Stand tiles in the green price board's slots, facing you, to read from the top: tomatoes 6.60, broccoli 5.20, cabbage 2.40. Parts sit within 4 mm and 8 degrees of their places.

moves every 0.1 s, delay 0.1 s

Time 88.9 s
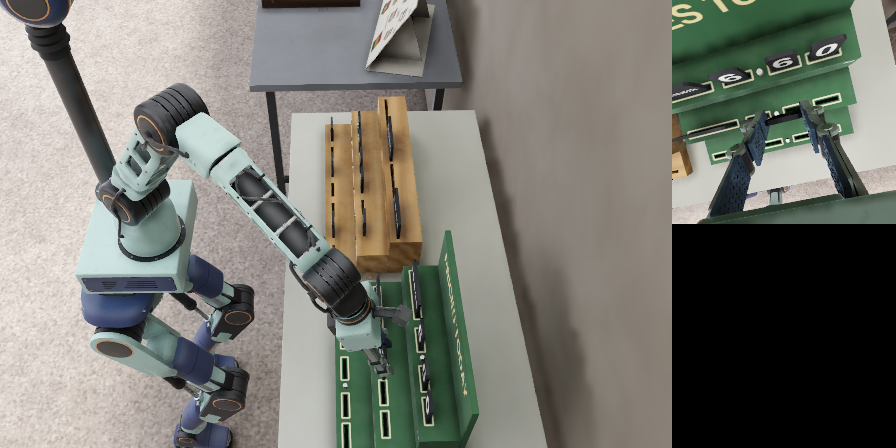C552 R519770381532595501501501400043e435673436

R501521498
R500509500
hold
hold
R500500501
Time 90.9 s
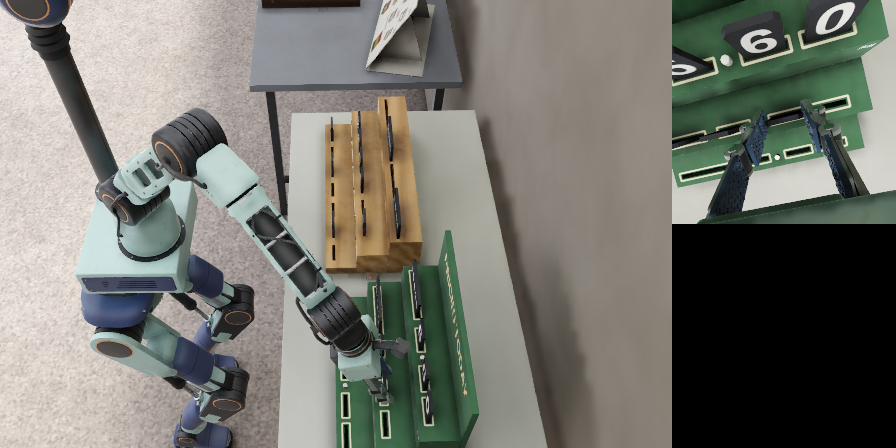C552 R520790379533595500502499400050e441679430

hold
R500495500
R500488500
R500476501
R500463503
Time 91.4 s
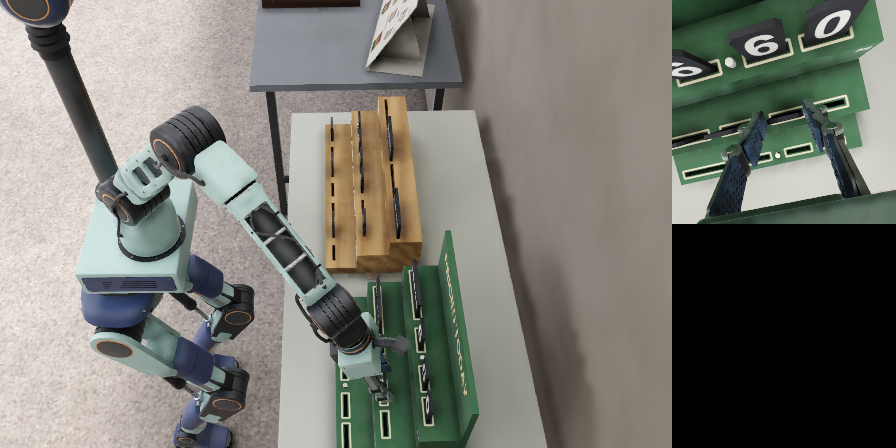C552 R520787379533595500502499400050e440678431

R499455510
R499455520
R499462531
R498473543
R497486550
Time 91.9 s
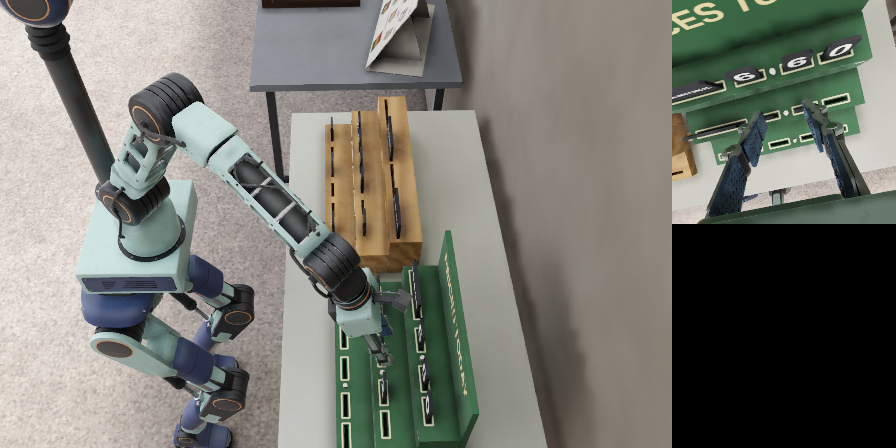C552 R519765390533594500502499400050e432670440

R498496552
R498503553
R498506553
R497506552
R497507553
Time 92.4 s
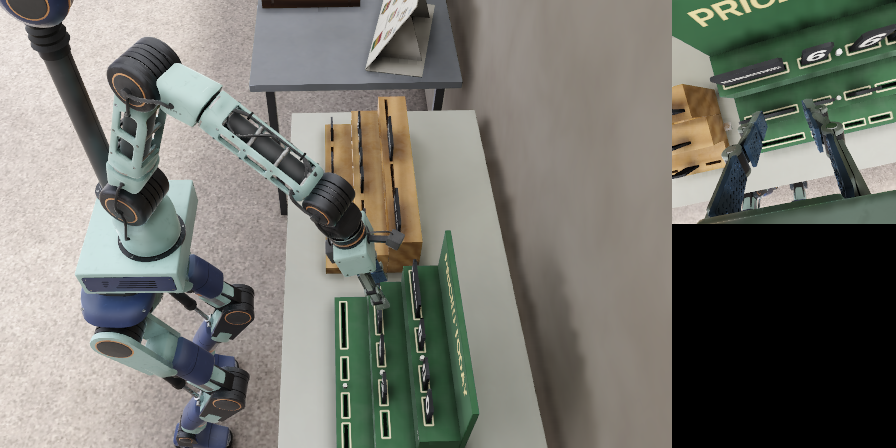C552 R518764419533594500502499400050e423663453

R498507554501500499503
R498507554501500499503
R497507553
R497507553
R497507554
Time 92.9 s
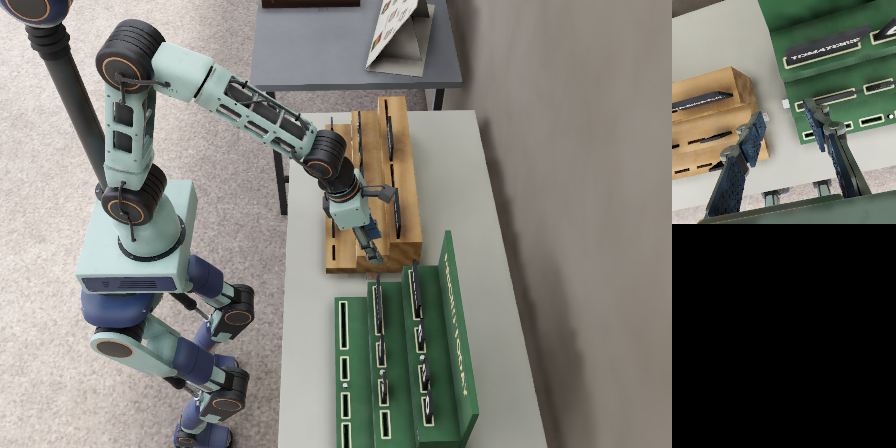C552 R517768448534594500501499400053e417661461

R498506554
R497506552
R498507553
R498507553
R497507553500500499500
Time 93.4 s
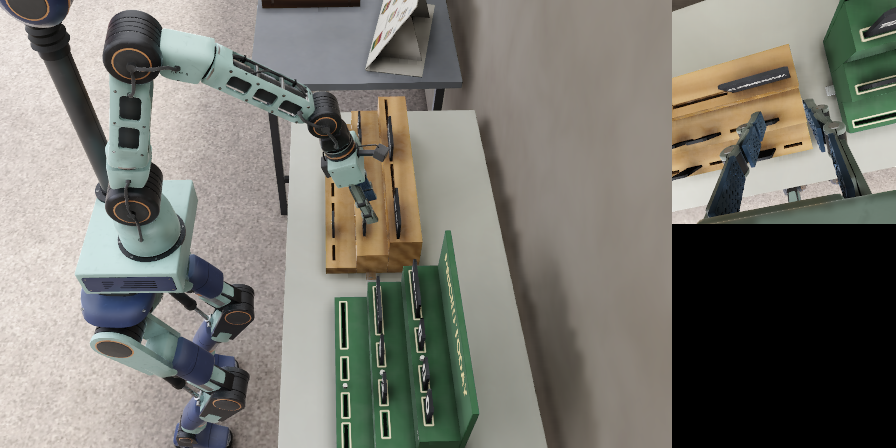C552 R516772477534594500501499400053e416661467

R497507553
R497507552
R498507553
R497507554
R498507553
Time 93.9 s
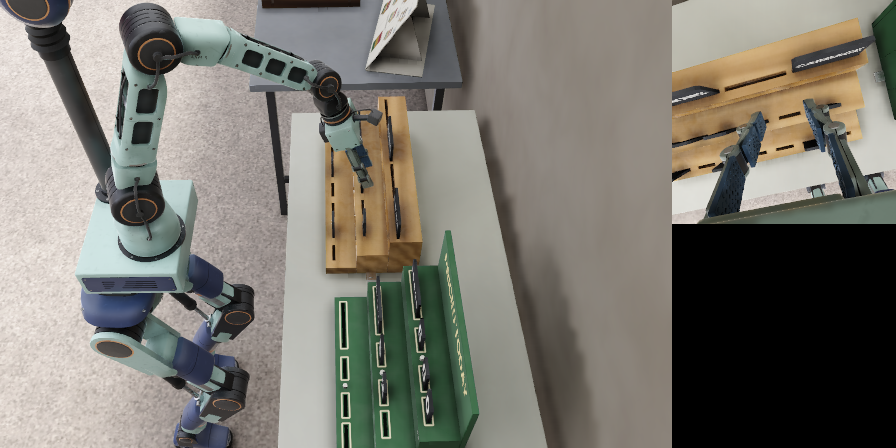C552 R514776506534594499501499400053e421663475

R497508552
R497510549
R498512546501499499500
R498514536
R499514522
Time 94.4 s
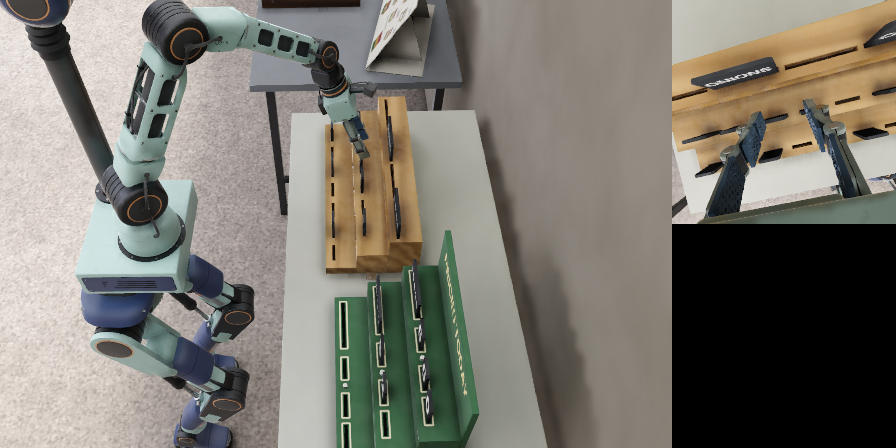C552 R513781533535594499502499400053e428668488

R500510510
hold
hold
hold
R499507500
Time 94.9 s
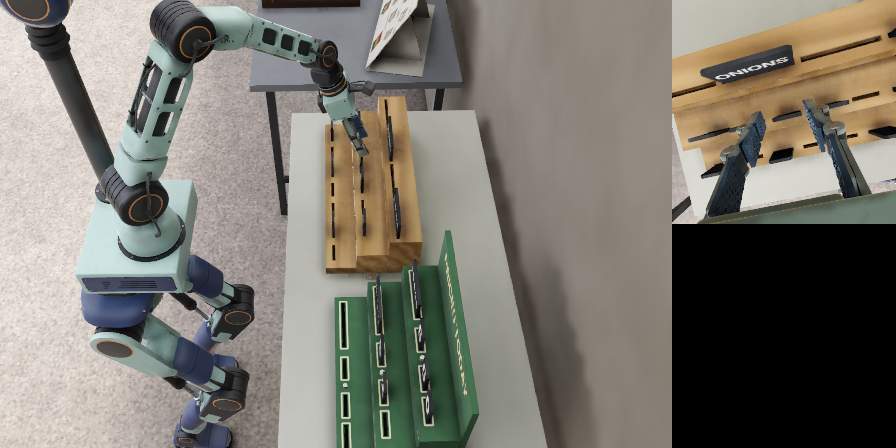C552 R513784537535594500502499400053e431670492

R499515499501501500500
R499520499
R500519500
R500518500
R500514500500500500484
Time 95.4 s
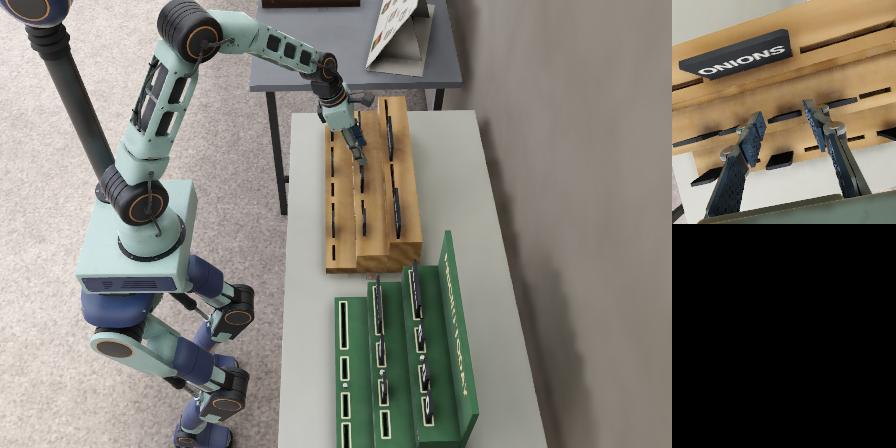C552 R513793537535594500501500400053e433672494

R500509500
R500504500
hold
hold
hold
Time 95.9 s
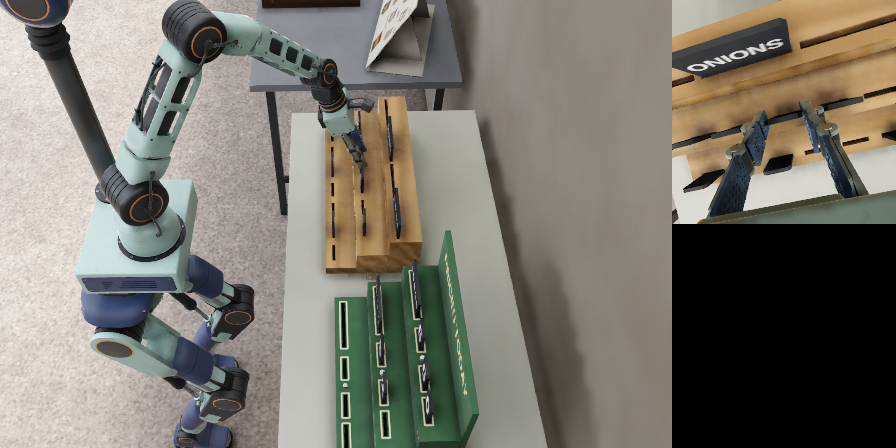C552 R513796537535594500501500400043e435674496

R500500500500500500493
R500500500500500500504
hold
hold
R500492500
R500482500
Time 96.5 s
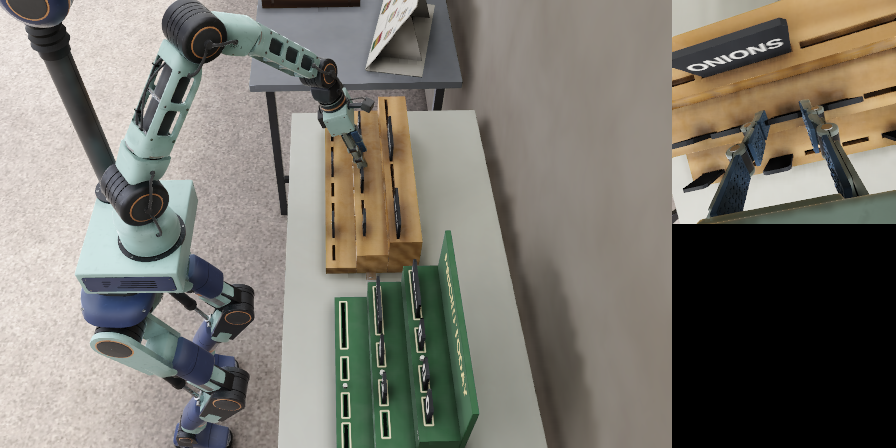C552 R512796537535594500501500400043e434674496

R500469499
R500459498
R500453493
R501451486
R502455476
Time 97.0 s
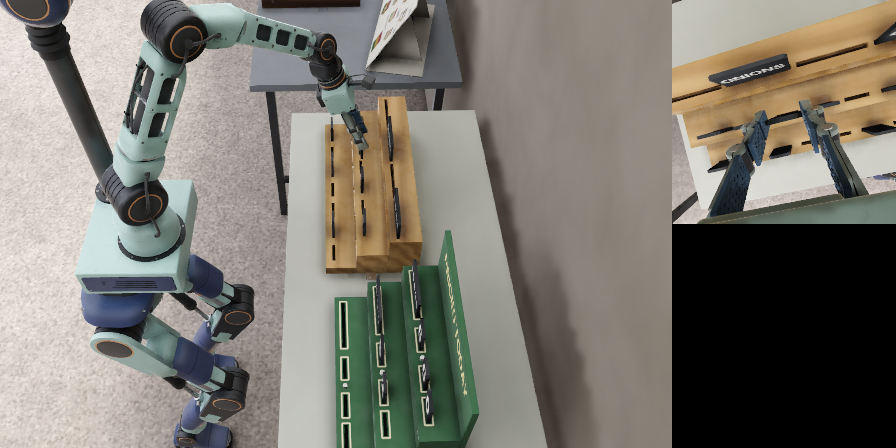C552 R513775535536593501501500400043e428668489

R502462466
R502473458
R502482451
R502491448
R503496447
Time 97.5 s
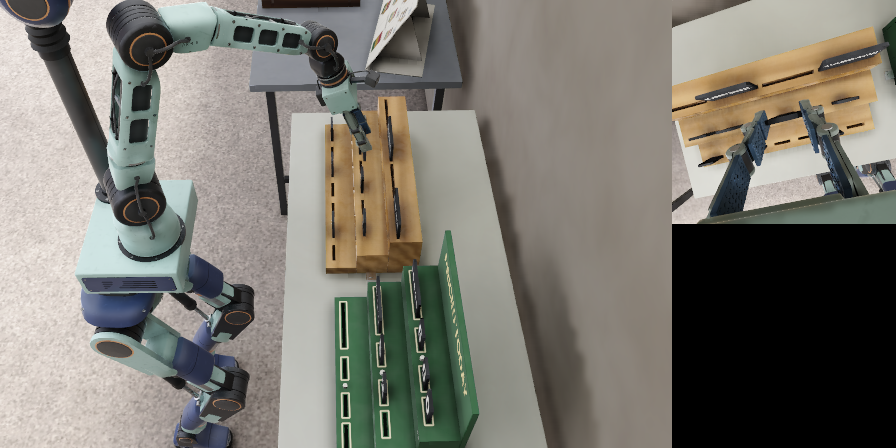C552 R513759513535594501501501400043e417662476

R503499447
R503499447
R502499446
R502499448
R503499447
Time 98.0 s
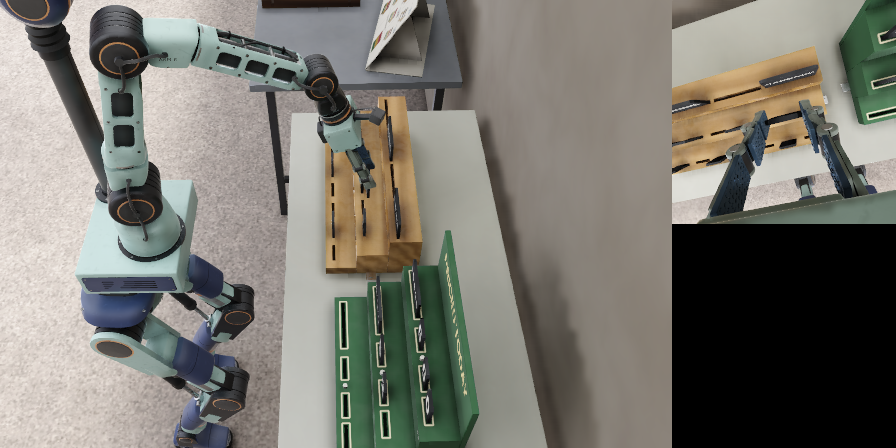C552 R515758484535594501501501400043e410659469

R503499447
R502499447
R502499448
R503499447
R503499446
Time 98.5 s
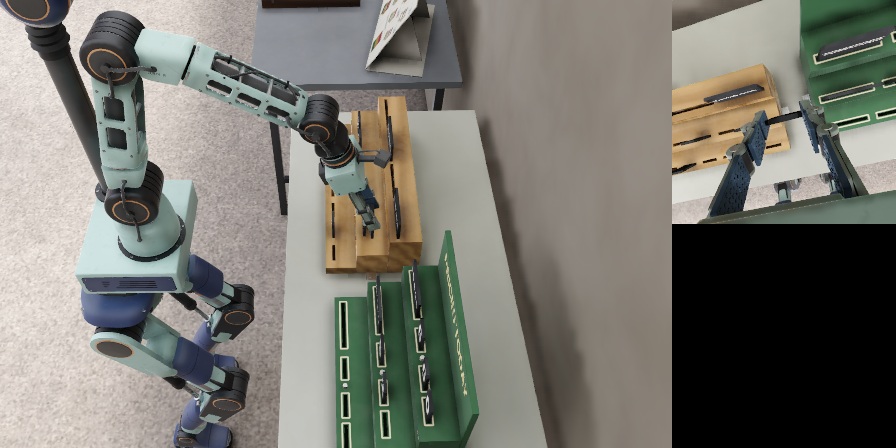C552 R516758455535594501501501400043e410659465

R503499448
R502499448
R502499447
R502499447
R503499447
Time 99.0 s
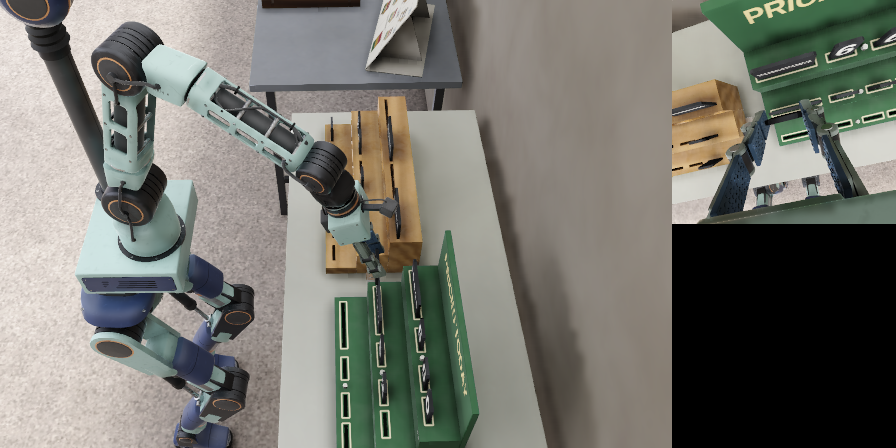C552 R517757426535594501501501400043e416661460

R503499447
R503499446
R502499447
R502499446
R502500447
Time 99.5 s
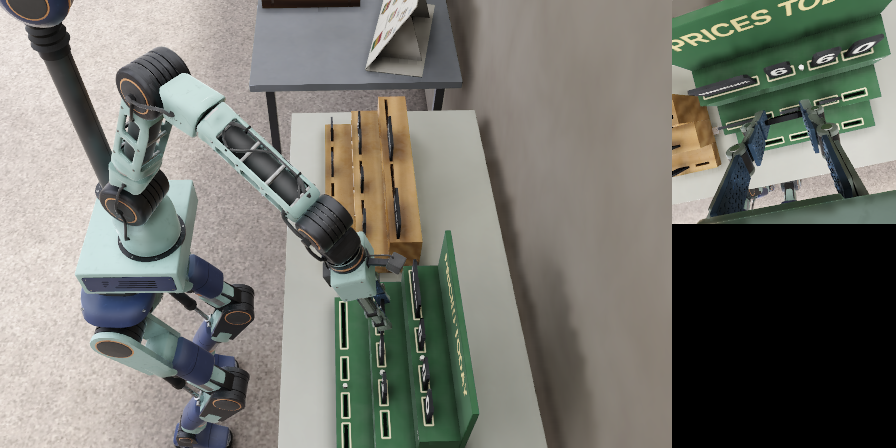C552 R518756397535594501501501400043e427665450

R503505449
R503511450
R502521454
R502530460
R502537473
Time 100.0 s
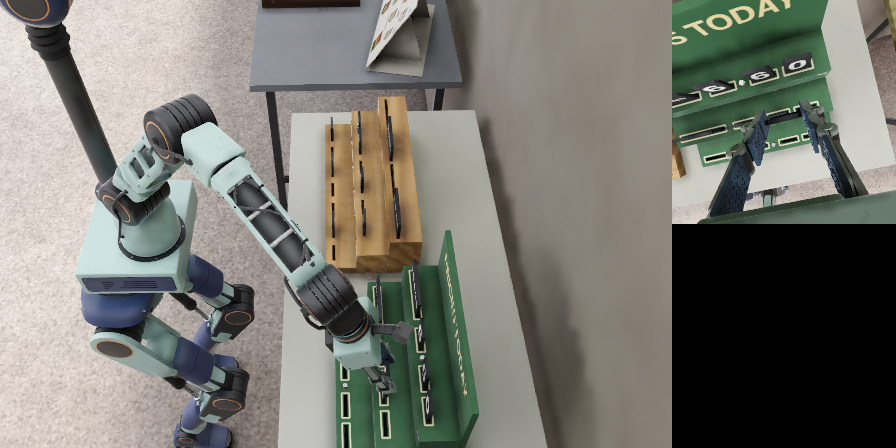C552 R519763369535594501501501400043e438675435

R501539484
R500531493499501500500
R500520498
R500509500
hold
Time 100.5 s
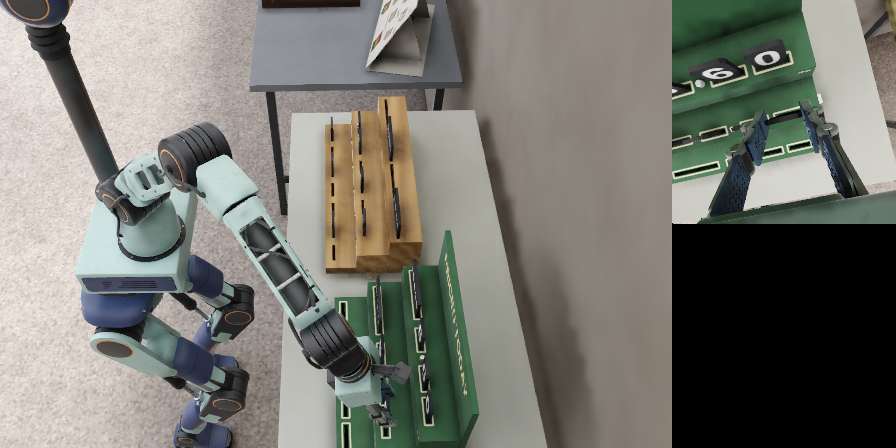C552 R520779363535594501501500400043e443683427

hold
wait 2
R500506499
R499511499500500499500
R499514500
R500513500
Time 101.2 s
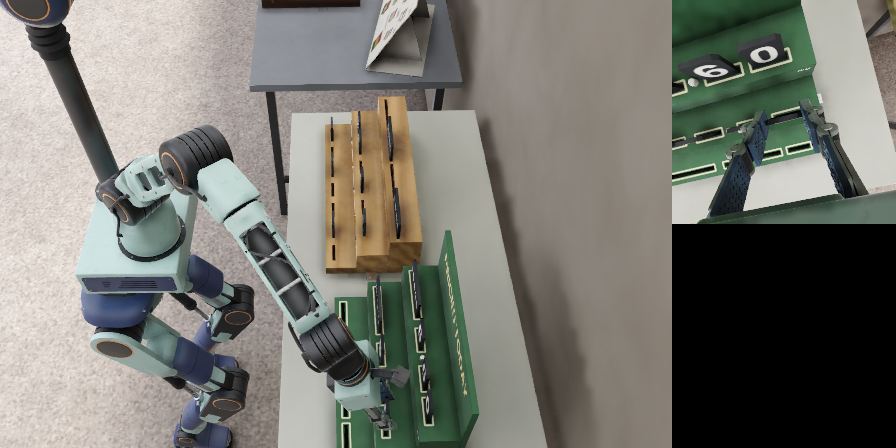C552 R519783363536593500501500400043e443683426

R501513500
R500513500
R500511500
R500509501
R500506500
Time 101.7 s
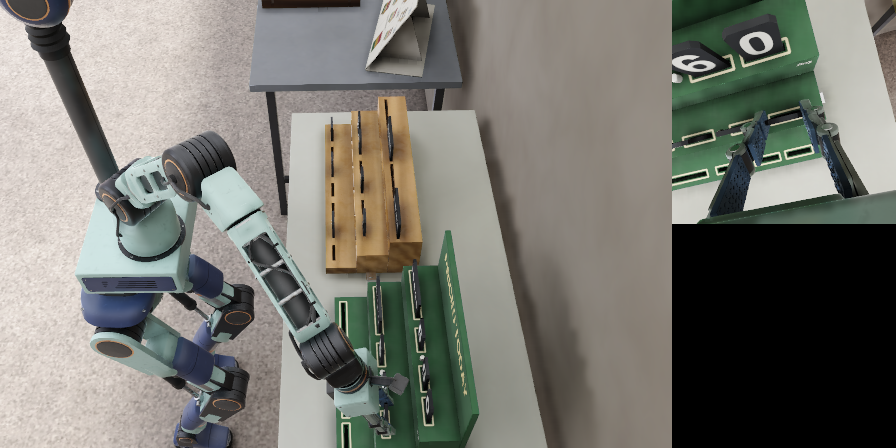C552 R520789363536593500501500400043e444685424

hold
hold
R500501500500500500510
R500501500500500500507
hold
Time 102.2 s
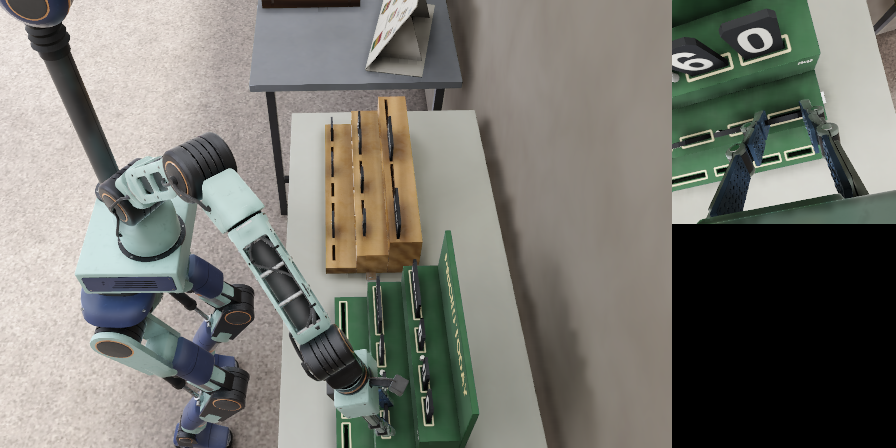C552 R519790363536593501501500400045e445686424

hold
R500498500
R500491500
R500482500
R500469501500499500500
